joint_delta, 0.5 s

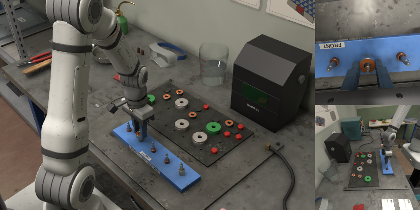R joints -21 19 132 0 29 27, 415 134 969, 0 0 -100, 11 99 0, 27. Torso joints 560. Base. Camera -208 -612 1823, 55 57 -61, 69 -72 -5

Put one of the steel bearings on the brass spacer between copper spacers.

R500500499500502500512
